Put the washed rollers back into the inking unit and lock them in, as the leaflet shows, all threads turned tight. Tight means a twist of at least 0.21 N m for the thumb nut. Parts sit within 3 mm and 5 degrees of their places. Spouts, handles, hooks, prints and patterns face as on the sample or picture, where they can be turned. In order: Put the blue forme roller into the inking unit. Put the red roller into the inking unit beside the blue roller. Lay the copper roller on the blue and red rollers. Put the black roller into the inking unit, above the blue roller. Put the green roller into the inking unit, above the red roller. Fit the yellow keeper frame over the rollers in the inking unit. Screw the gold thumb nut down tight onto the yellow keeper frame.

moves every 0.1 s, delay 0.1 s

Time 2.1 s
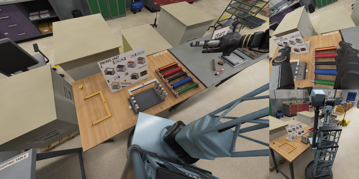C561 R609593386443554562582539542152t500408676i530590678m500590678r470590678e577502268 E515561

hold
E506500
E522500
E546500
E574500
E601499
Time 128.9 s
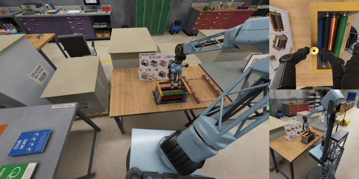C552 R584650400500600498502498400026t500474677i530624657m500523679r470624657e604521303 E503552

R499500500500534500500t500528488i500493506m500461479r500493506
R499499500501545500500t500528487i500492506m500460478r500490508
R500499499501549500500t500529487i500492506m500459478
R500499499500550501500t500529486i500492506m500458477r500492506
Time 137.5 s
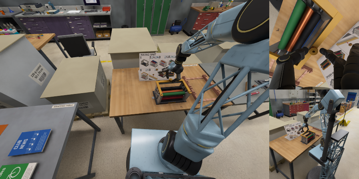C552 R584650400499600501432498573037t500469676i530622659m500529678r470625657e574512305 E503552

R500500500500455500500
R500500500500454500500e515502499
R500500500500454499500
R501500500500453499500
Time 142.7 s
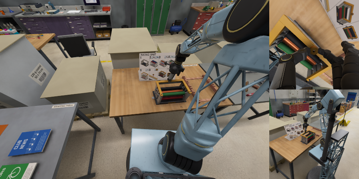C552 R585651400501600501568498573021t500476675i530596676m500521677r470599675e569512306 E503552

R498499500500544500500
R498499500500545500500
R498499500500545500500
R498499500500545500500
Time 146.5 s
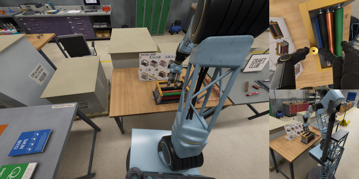C552 R584650400500600498488498401029t500472675i530596676m500524678r470601674e551514313 E503552

R500500500500457500500t500498500i500516489r500512491
R500499500500454500500t500501501i500513490r500513490
R500499500500453500500i500511492r500511491
R500499500500454500500
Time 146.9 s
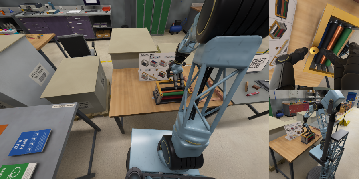C552 R584650400501600498546498411038t500468675i530617663m500529678r470617664e554513311 E503552

R500500500501454500500i500504497
R500500500501455500500
R500500500500465500500
R500500500500483500500
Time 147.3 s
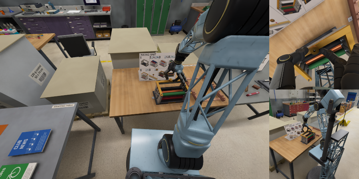C552 R584650400502600500591498459037t500469676i530624658m500529678r470624657e558512310 E503552

hold
R500499499500500500500
hold
R500500500500501500500t500504500m500496500
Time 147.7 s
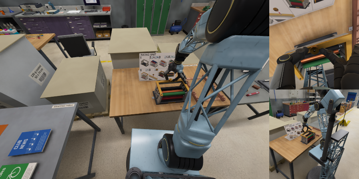C552 R584650400502600500596498474037t500469676i530625657m500529678r470624657e559512309 E503552

R500500500500502500500t500508500m500493500
R500500500500503500500t500511500m500490500
R500500500500504500500t500506500m500495500
R500500500500509500500t500506500m500501500
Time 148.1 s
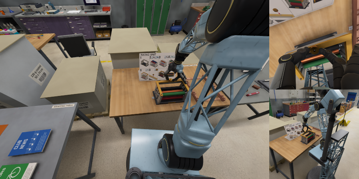C552 R584650400502600500596498471026t500475676i530625657m500524678r470624657e559512309 E503552

R500500500500517500500t500511495i500498501m500482493r500497502
R500501500500522500500t500521490i500495504m500466484r500493506
R501500500500523500500t500527486i500493506m500457477r500492506
R501500500500522500500i500492506r500492506
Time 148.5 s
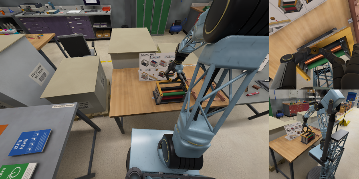C552 R584650400502600499588498452022t500478676i530622659m500523678r470621659e557512310 E503552

R500499500500522500500t500528486i500492506m500456476r500492506
R500499500500522500500i500492506r500492505
R500499500500522500500t500529486i500492505r500492505
R501499499500522500500i500492505r500492505
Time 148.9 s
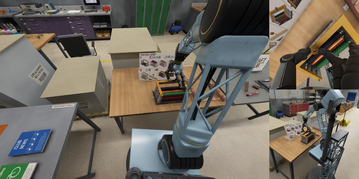C552 R584651400502600499568498426020t500478675i530613666m500522677r470612667e555513311 E503552

R501499499500522500500i500492505r500492505
R501499499500522500500i500492505r500492504
R500500500500500500500i500492505r500491504
Ri500494503r500493504
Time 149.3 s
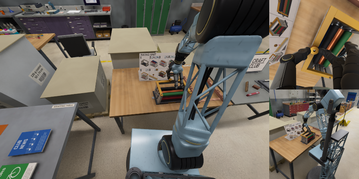C552 R584651400501600498542498409021t500478675i530604672m500523678r470602673e553513312 E503552

hold
hold
Ri500498501
hold
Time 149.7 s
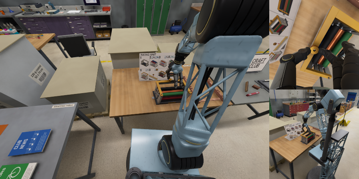C552 R584651400501600498548498413021t500478675i530597675m500522677r470595676e554513312 E503552

R502500500500503500500
R502500500500509500500
R503500500500514500500
R503500500501515500500
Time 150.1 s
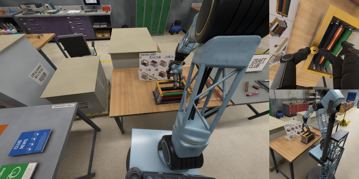C552 R584651400501600498541497409021t500478675i530596676m500522677r470595676e553513312 E503552

R503500500501515500500
R504500501500515500500
R505500501500512500500
hold
